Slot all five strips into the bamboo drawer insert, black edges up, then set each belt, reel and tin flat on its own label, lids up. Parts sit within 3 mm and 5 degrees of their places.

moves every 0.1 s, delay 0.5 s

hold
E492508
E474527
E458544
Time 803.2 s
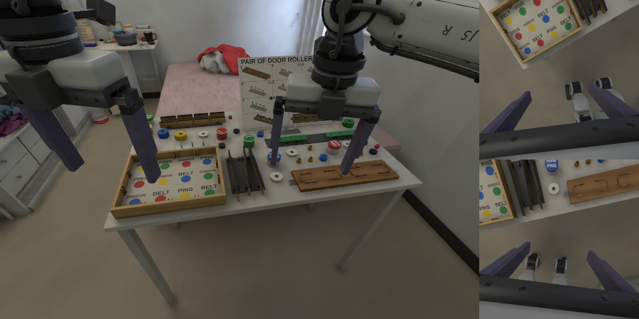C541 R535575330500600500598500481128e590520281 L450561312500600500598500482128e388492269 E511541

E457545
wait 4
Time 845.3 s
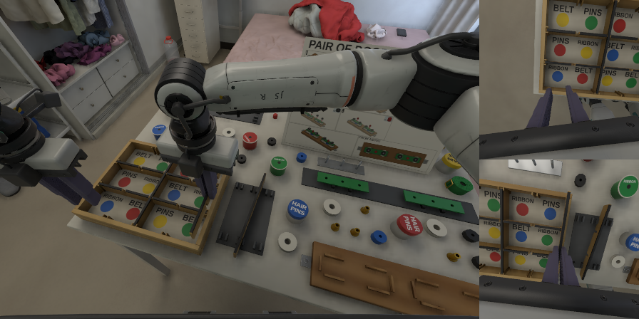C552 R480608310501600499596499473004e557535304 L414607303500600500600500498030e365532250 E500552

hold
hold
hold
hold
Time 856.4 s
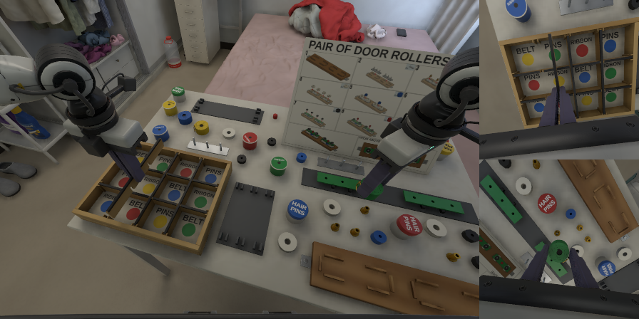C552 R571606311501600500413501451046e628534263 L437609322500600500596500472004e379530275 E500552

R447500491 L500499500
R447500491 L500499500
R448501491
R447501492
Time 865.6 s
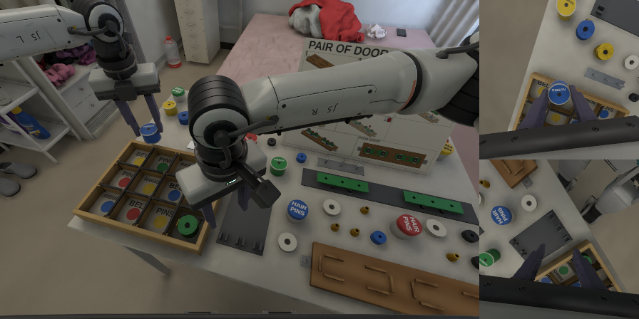C552 R497606296499600501415500448062e569533303 L439604352499600502597500525047e398528292 E500552

R553501501499498499500 L502501488
R553500501499498499500
R554501501500498499500
R554501501500498500500
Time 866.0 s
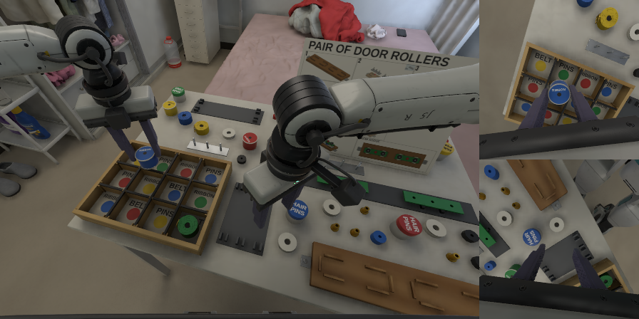C552 R520606296499600500416500445062e593533297 L442605333499600501597500525047e387527283 E500552

R553501501500498500500
R553500501500498499500
R554500501500498499500
R554501502499498499500
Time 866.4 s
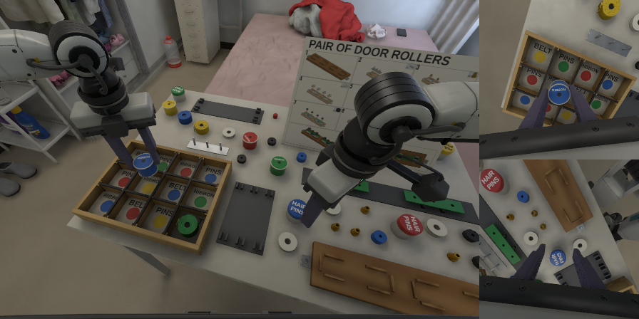C552 R544606297500600500418500443062e614532282 L443604328499600500597500526047e385526281 E500552

R553501501500498499500
R553500501500498499500
R553500501500498499500
R553501501500498499500
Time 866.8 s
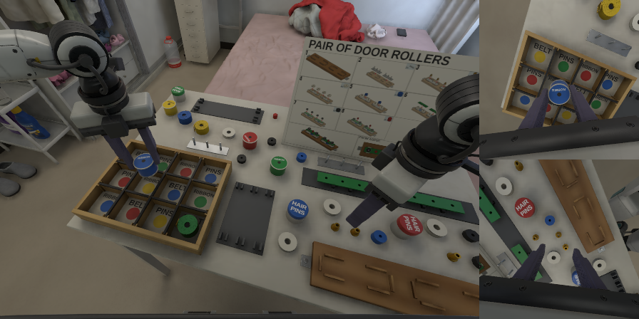C552 R567606297499600500420500440062e630534260 L443604328500600500597500526047e385526281 E500552

R554501501500498499500
R554500501500498499500
R553500502500498499500
R553501502500498499500
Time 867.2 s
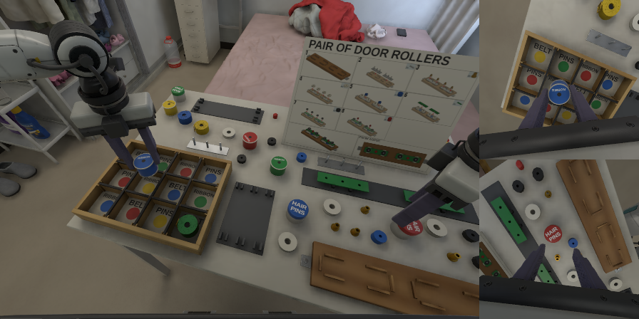C552 R591606298499600500422499438062e637536240 L443604328499600500597500526047e385526282 E500552

R553501501500498500500
R553500501500498500500
R553500501500497499500
R553501501
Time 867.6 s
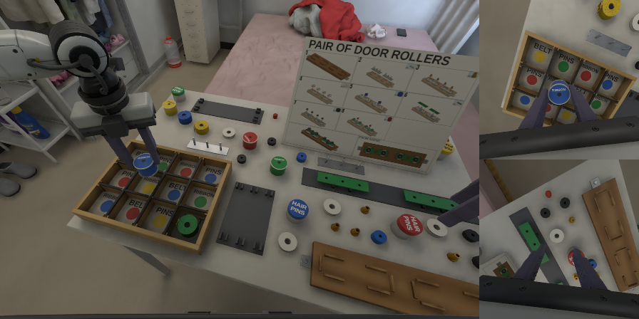C552 R614607298500600500424500436062e638536227 L443604328499600500597500526047e385526281 E500552

R553501502500498499500
R553500502500498499500
R549500502501498499500
R543500502501498499500
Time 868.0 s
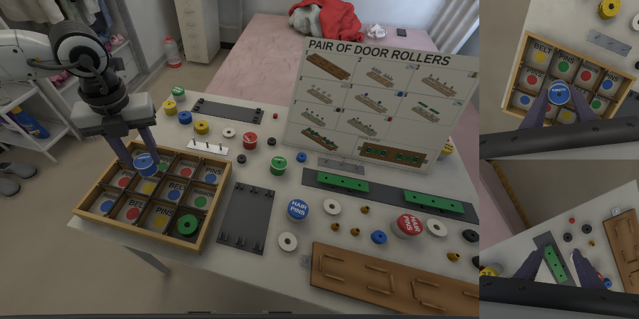C552 R638607298499600500426499433062e638536224 L443604328499600500597500526047e385526281 E500552

R533500502
R522501501500499499500
R512500501
R504500501
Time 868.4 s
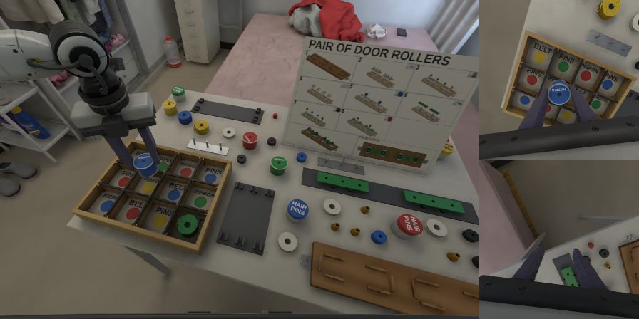C552 R661607299499600499428499431062e638536227 L443604328499600500597501526047e385526281 E500552

hold
hold
hold
B500500508
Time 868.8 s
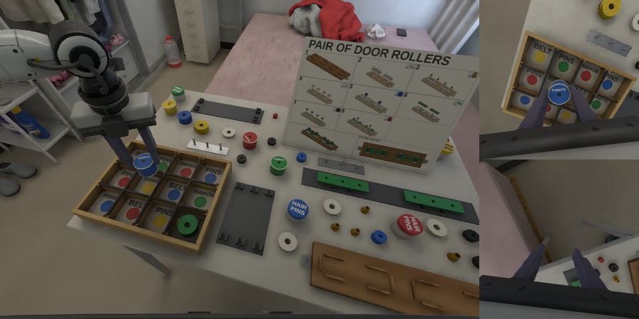C552 R674607299499600500429499430062e637536233 L443604328499600500597501526047e385526281 E500552

B500500523
R499499502 L499500500 B500500541
L498500500500500499500 B500500554
R499500502 B500500559
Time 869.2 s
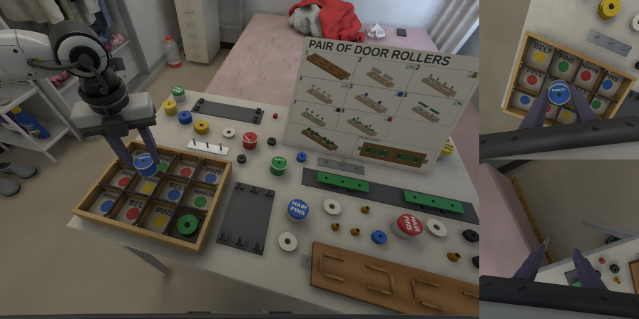C552 R674607299500600500429500430062e637536234 L443604328499600500597501526047e385526281 E500552

B500500556
B500500546
B500500530
R501500498
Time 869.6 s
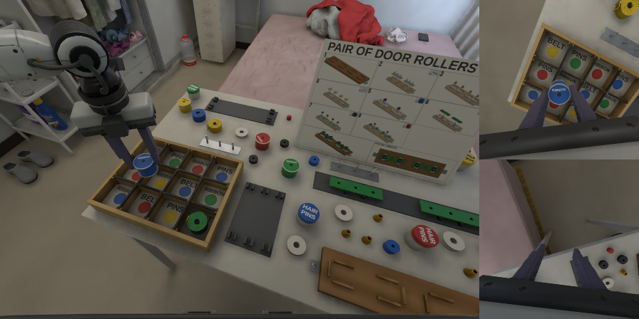C552 R674607300500600500429500430062e638536231 L442604328499600500597501526047e387526284 E500552

R501500497 L502500500
hold
L500500500
R500500501
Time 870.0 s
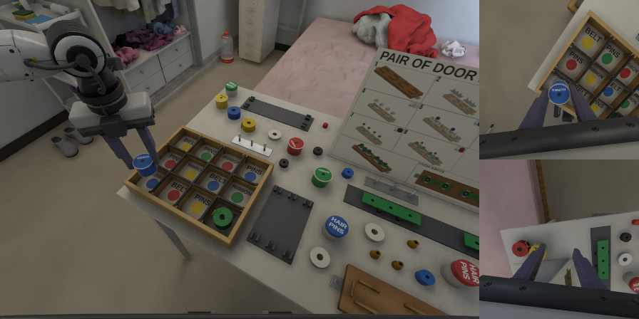C552 R674607300500600500429500430062e638536233 L442604328500600500597500526047e386526282 E500552

hold
hold
L500501500
L501506500
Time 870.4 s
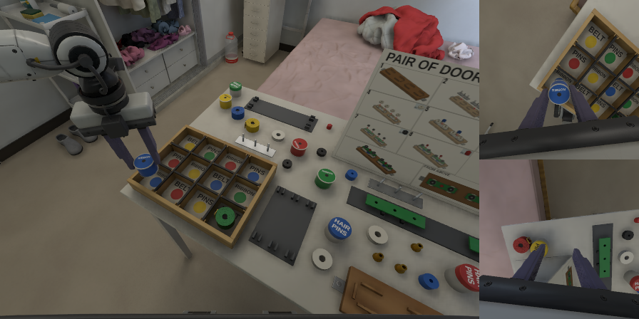C552 R674607299500600500429500430062e637536234 L443604328500600500597500526047e385526281 E500552

L502513500
L502519500
L501522500
L500521500
L500516500
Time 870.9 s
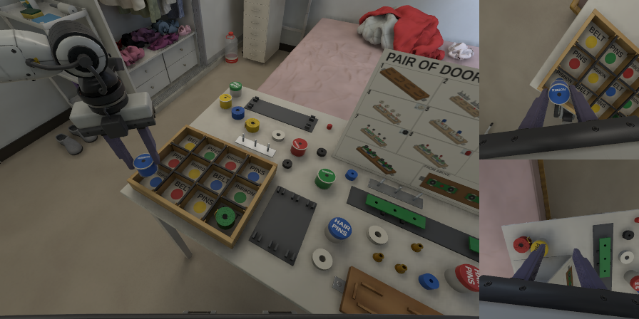C552 R674607299500600500429500430062e637536234 L443604328500600500597500526047e385526281 E500552

L500513500
L500510500
L500506500
hold
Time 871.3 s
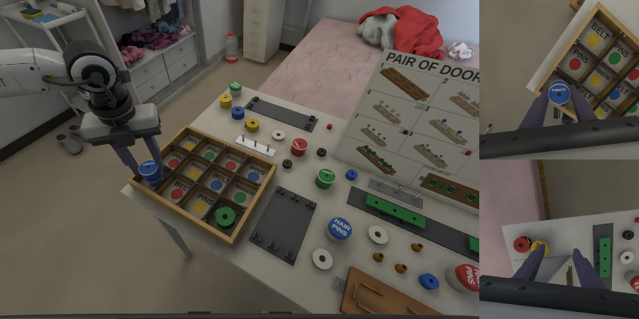C552 R674607299500600500429500430062e637536234 L443612328500600500597500526047e386529282 E500552

hold
L500501500500500500510
L500501500500500500503
hold
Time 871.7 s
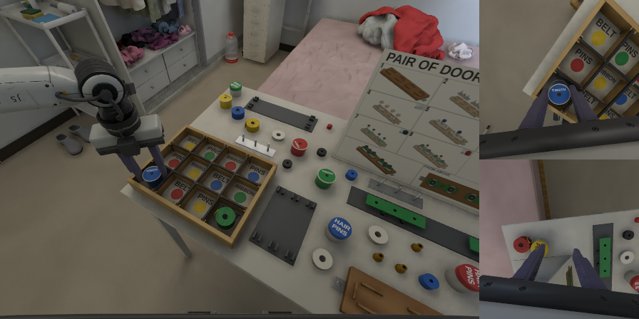C552 R674607299500600500429500430062e637536234 L443618328500600500597500526047e386532283 E500552

hold
hold
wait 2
R493500493 L500490500
R485500485 L499480500
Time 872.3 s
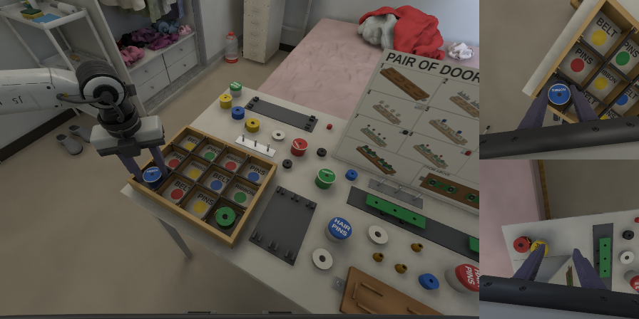C552 R674607299500600500429500430062e637536234 L443619328500600500597500526050e386532283 E500552

R476500477500502500500 L490471500500497500500
R470500473500506500500 L478468501500494500512
R470499476499511500500 L463479502500491500500e482492479
R474499482499515500500 L452494502500488500500e480496475
R479500489499517500500 L447501503499487500500e480502474
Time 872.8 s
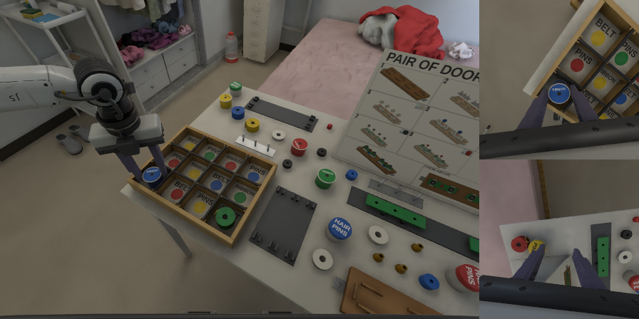C552 R672607297500600500429500430062e637536232 L443616328500600500597500526050e386532283 E500552

R484500494499519500500 L446501502499487500500
R487500497499519500500 L446501502500487501500
R488501498498519500500 L446502503500487501500
R489500500498519501500 L447501503500487501500
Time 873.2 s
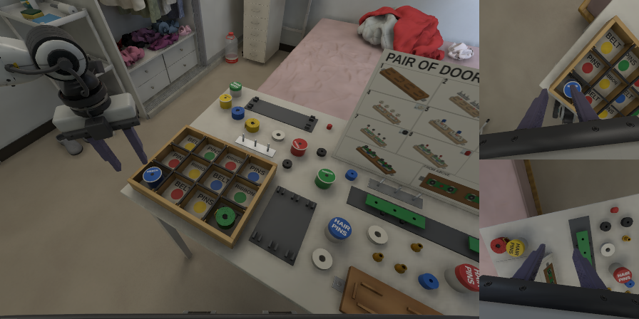C552 R660607287501600500421501439062e637534217 L431606329500600500593500536051e381528277 E500552

R490500502499519501500 L447501502500486500500
R491500501499519500500 L447501502500486500500
R491500501499519499500 L446501502500487501500
R491500502499518500500e501504503 L447501503500487501500e498499494
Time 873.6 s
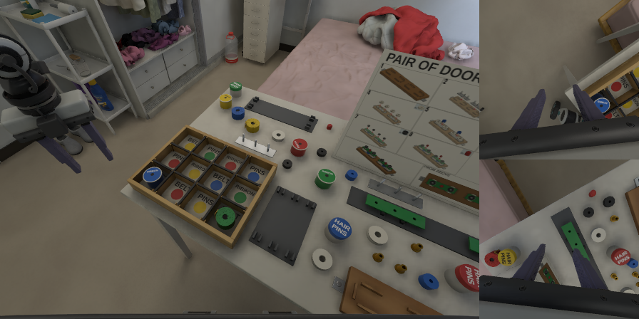C552 R653607284502600498407501463062e636534213 L408606330500600500584500554062e372529266 E500552

R491500502499518500500 L447501503500487501500e500497498
R491500501499519500500 L447500503501487501500
R491500502499519500500 L448501503501487501500
R490500502499519501500 L452501502500488501500
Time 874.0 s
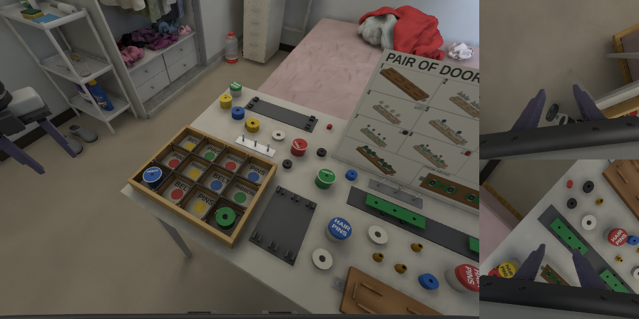C552 R649607285500600496400500492062e637533214 L384607331501600500571500570062e369531258 E500552

R490500501499519501500 L459501503500490501500
R491500501499519501500 L469501502500492501500
R491500502499518501500 L479501501500495501500
R490500502498518500500 L490500501500498501500
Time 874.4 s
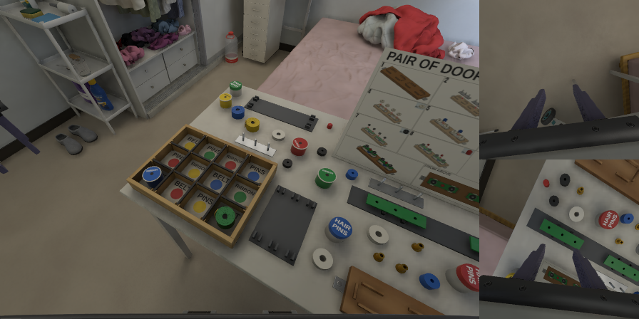C552 R645606285499600494402500520062e637534215 L360606332501600500556500583062e368531257 E500552

R490500502499519500500 L497500501
R490500502499519501500
R491500501499519501500
R491500502499519501500
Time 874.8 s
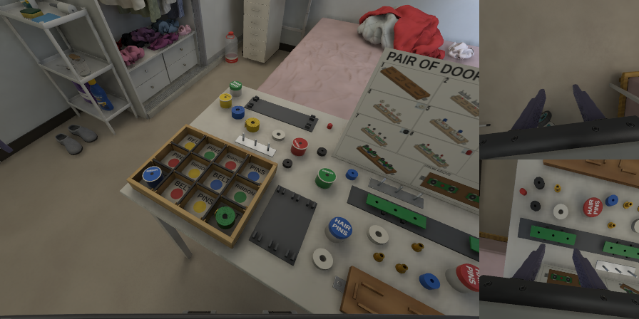C552 R641607286496600494412500547062e637534216 L344607333501600500544500590062e371532262 E500552

R490500502500519501500
R490500502500518501500
R490500502499518501500
R491500503499519501500
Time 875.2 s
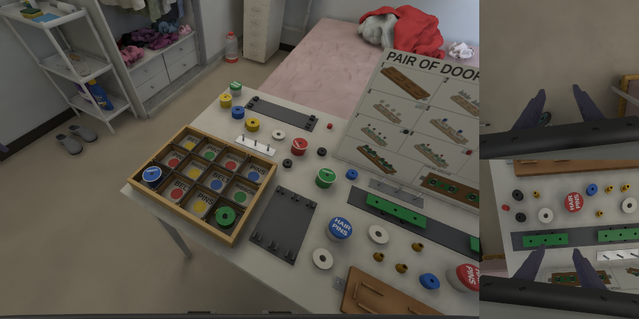C552 R636607287493600493429500570062e637534217 L343607333500600500543500590062e371532264 E500552

R491500503500519501500
R490500502500519502500
R490500502500519502500
R491500502500519501500
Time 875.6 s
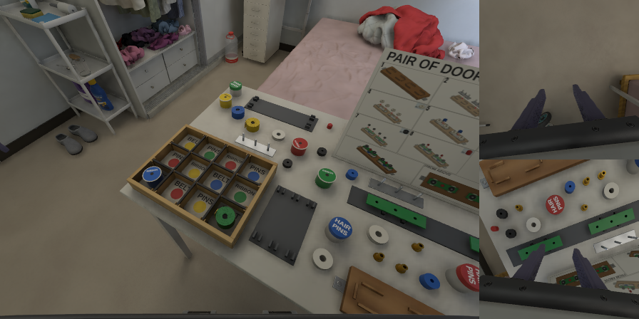C552 R632606288490599495452500588062e637534217 L343607333500600500543500590062e371532264 E500552

R491500502500519501500
R490500503500518501500e500503497
R491500503500518501500
R491500503500519502500
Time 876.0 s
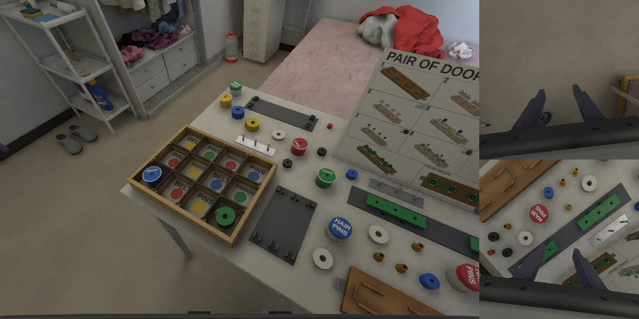C552 R628607289487599497479500598062e637533216 L343607333500600500543500590062e371532264 E500552

R491500502500519502500
R491500502500519501500
R491500503501519501500
R491500503501518501500
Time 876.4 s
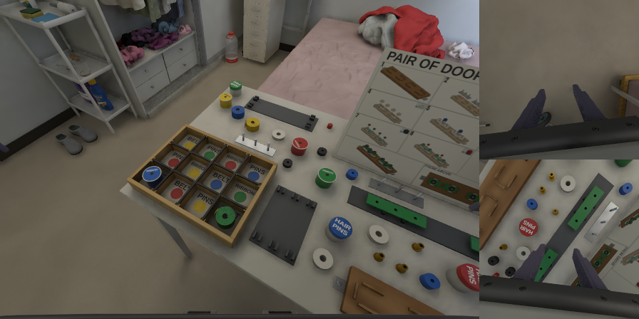C552 R624606290485599501507500600062e637533215 L343606333500600500543500590062e371532264 E500552

R491500503500518501500
R492500503500517501500
R493500502501515501500
R496499501501509501500e500503496
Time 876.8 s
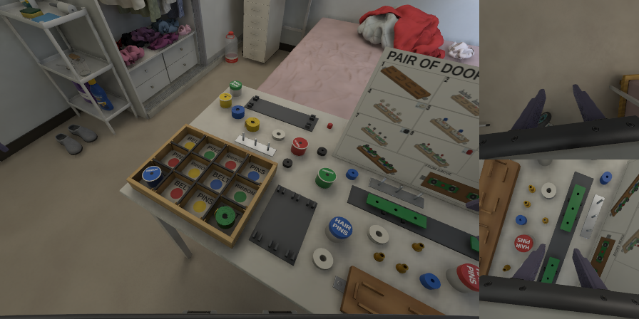C552 R620606291485599506536500593062e636533213 L343606333500600500543500590062e371532264 E500552

hold
hold
hold
hold
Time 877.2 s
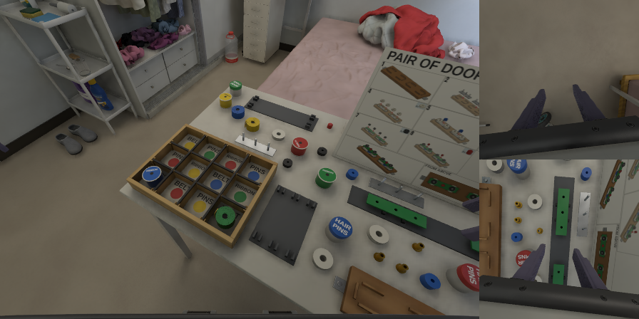C552 R616606292485598511559500581062e636532211 L343606333500600500543500590062e371532264 E500552

B499500505
B498500513
B498500523
R499500500 L499500499 B497500532
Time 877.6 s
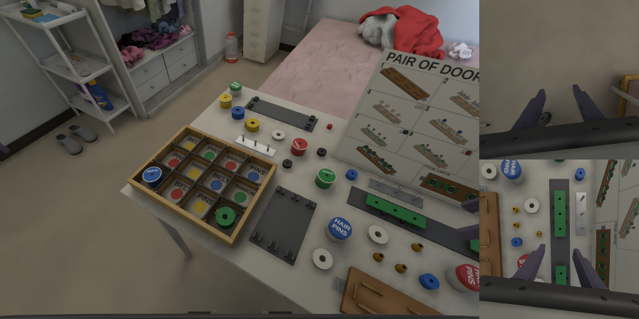C552 R616607293485598512563500577062e636534210 L343607333500600500543500590062e371532264 E500552

B495500540
B494500548
R500500500 L499500499 B493500555
R500500501 L499500499500499500500 B493499562
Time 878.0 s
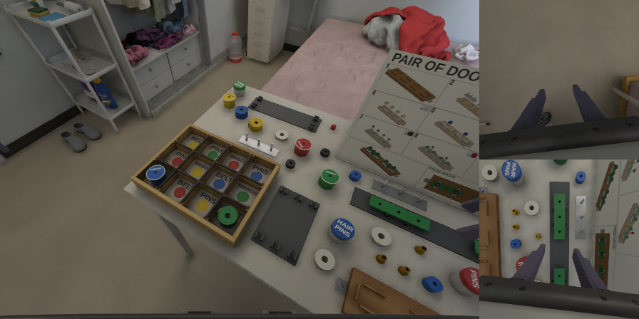C552 R616607293485598512563500577062e636534209 L343607333500600500543500590062e372532265 E500552

B492499568
B492499572
R499500500 B491500575
R499500501 B491500578
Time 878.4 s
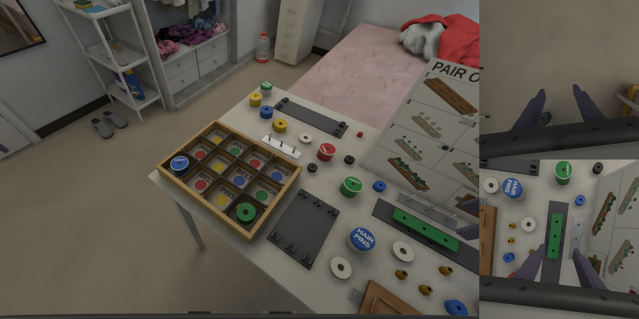C552 R615607293485598512563500577062e636534208 L342607333500600500543500590062e372532267 E500552

L500500499 B491499580
B491499581
B491499580
B491499578
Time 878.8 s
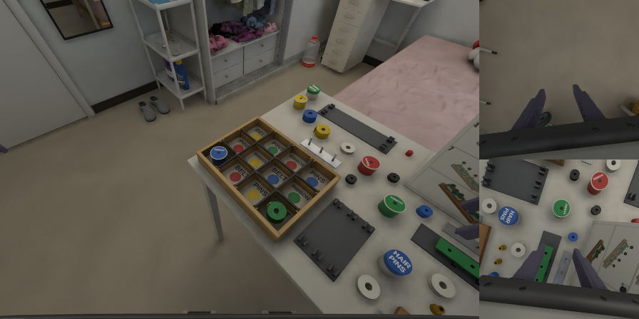C552 R615607293485598512563500577062e636534207 L342607332500600500542500591062e373532268 E500552

B491499574
B492500570
B492500566
R500500500 B493500560
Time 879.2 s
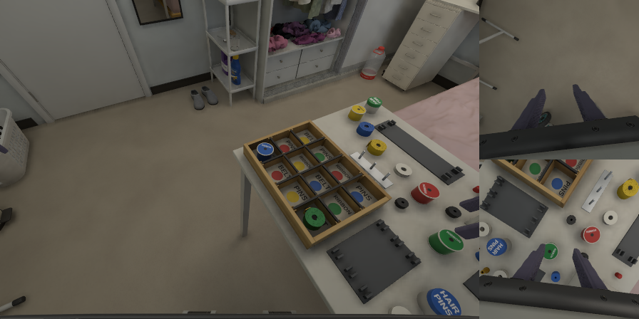C552 R615607293485598512563500577062e636534207 L342607332500600500542500591062e372532268 E500552

L500500501 B494500553
R501500499 B495500545
L501500501 B496499537
B497499529
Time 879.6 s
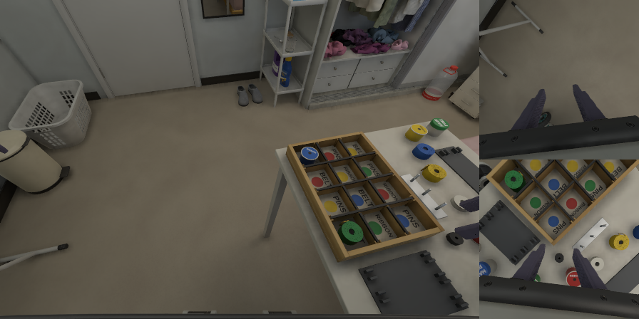C552 R615607293485598512563500577062e636534208 L342607332500600500542500591062e372532267 E500552

B498500520
L501500501 B498501510
R501500499500501500500 B496500499
L501500501500501500500 B487500487
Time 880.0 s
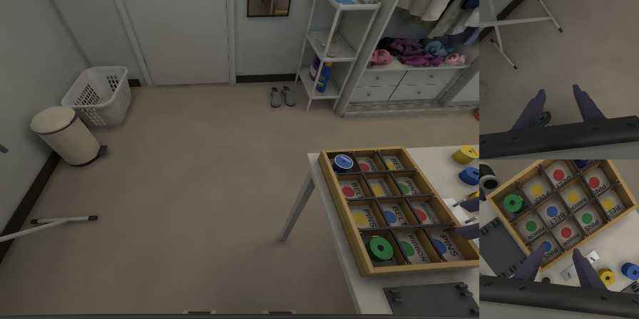C552 R615607293485598512563500578062e636534209 L342607333500600500542500591062e372532265 E500552

B473500475
L501499500 B459501463
B448502454
R501500498 L501499500 B442503449
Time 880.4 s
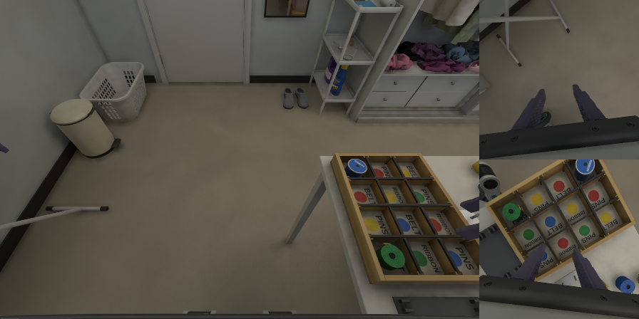C552 R615607293485598512563500577062e636534211 L343607333500600500542500591062e371532263 E500552

B441503447
B444503449
R499500501 B450502454
B459502462
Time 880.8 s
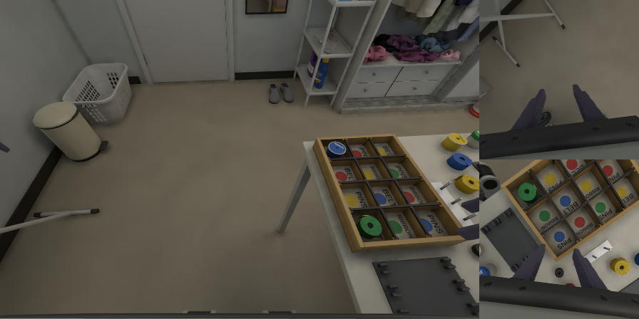C552 R616607292485598512564500577062e636533216 L343607333500600500543500590062e370532264 E500552

B471501473
L499501501 B485500487
R499500503 L498501500 B497500492
B502500487
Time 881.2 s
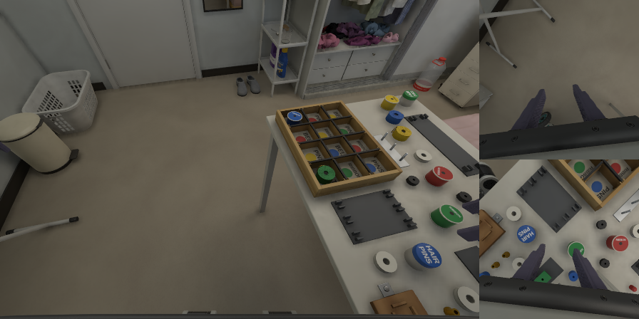C552 R616607292485598512564500577062e636533215 L343607333500600500543500590062e370532265 E500552

B502500480
B500500483
B501500488
B507500482
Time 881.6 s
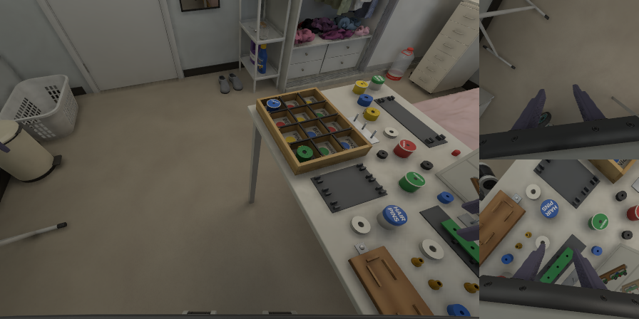C552 R616607293485598513564500577062e636533210 L343607333500600500543500590062e371532264 E500552

R500501499 L501501501 B516500466
B524499450
R501501500 L502500503 B528498441
R501500500 B528498441
